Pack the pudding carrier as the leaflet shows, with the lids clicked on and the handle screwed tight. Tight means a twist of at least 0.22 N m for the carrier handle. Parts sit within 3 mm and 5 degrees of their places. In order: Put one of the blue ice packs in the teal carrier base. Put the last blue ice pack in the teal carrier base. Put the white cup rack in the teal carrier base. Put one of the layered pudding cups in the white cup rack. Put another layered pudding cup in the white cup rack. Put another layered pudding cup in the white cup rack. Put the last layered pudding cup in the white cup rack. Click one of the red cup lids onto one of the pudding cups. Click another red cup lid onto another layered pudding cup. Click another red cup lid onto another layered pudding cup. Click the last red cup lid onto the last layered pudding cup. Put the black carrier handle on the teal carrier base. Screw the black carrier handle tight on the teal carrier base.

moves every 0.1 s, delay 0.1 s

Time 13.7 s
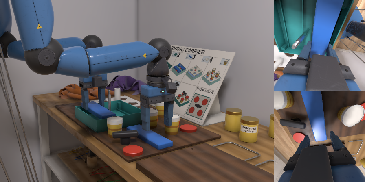C513 R518589483499600500585500553072e444525454 L462588541500600501416500446054e383526541

R500515500500500499475 L500513500
R500506500 L500506500
R499503500
hold
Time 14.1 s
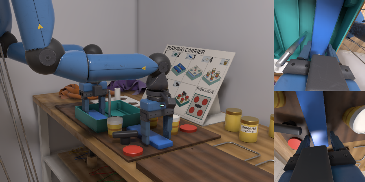C513 R518595483500600500585500553056e444525454 L462594541500600500416500446054e383526541

hold
hold
hold
L500500500501500501514
L500500500501500501505
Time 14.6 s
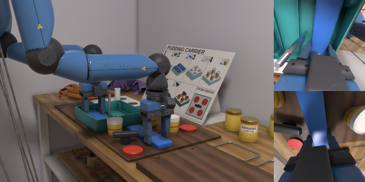C513 R518595483500600500585500553054e444525454 L462594541500600501416500446054e383526541

hold
hold
hold
hold
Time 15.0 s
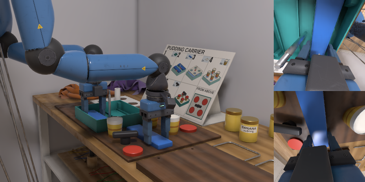C513 R518595483500600500585500553054e444525454 L462594541499600501416500446059e383526541

hold
hold
R500488500 L500489501500499500500
R499475501 L501477503499499499486
R497461505 L503467509499497499500
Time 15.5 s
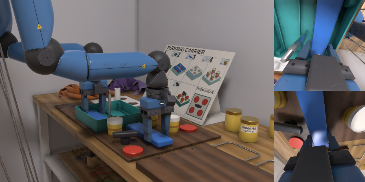C513 R518590484501600500585499553054e443525453 L463589542500600501416500445059e383526541

R495452510 L505461518499495500500
R492451518 L509465529499492499500
R490455527 L512475538498489499500
R486463535 L514486544498487499500
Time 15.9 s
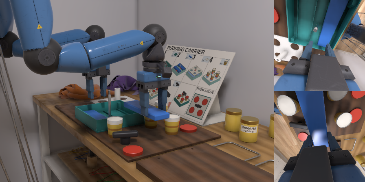C513 R514569491501600500585499553054e444525455 L466574553502600498423500436045e387525543

R483472541 L515494547498486498500
R481480545 L516498547498486498500
R479487548 L515499547499486498500
R478493549 L515499547499486498500
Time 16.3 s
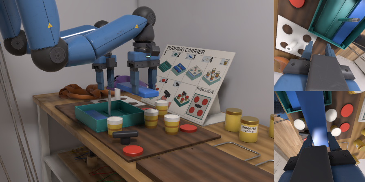C513 R507561508501600500585499553054e446525459 L473573572505600496437500423045e394524547

R478498549500501501500 L515499547499486498500
R480506547 L515500545499487497500
R482516543 L513500541500488497500
R486528533 L510500532500490498500
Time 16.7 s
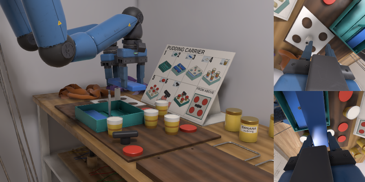C513 R497563531500600499585500552054e449522470 L480573595510599495456500410045e405520557

R490536522 L508500523500493499500
R494534511 L505501514500496499500
R498527505 L502501507500498499500
R499518501 L501501502
